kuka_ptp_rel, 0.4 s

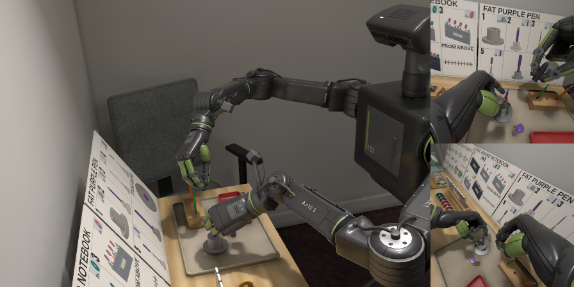R joints 98 38 -90 85 -77 52 -157, 570 -71 170, -16 35 -92, 88 48 4, 2, tips 15 40 123, 24 56 125, 6 56 125, -10 43 56, -22 42 51. L joints 76 34 -83 107 32 -57 117, 560 -3 91, 21 -65 -73, -96 -28 -3, 12, tips 15 -28 125, 15 -66 126, 7 -43 74, -10 -41 65, -21 -39 59. Torso joints 299. Base. Camera 721 919 723, -17 -90 -41, -97 22 -7

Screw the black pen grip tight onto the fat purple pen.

R: PTP_REL {A1 3.44, A2 -6.45, A3 -1.85, A4 0.56, A5 -5.39, A6 3.31, A7 -3.82}
R: GRIP(0.0)
L: PTP_REL {A1 -20.00, A2 2.97, A3 9.71, A4 0.12, A5 -25.88, A6 15.82, A7 18.67}
L: GRIP(11.9)
L: SET_thumb({thumb_x 0.0, thumb_y 0.1, thumb_z -1.0})
L: SET_ring({ring_x 0.0, ring_y 1.0, ring_z 0.5})
L: SET_little({little_x -0.4, little_y -0.9, little_z 1.1})
SET_torso({t1 -0.9})
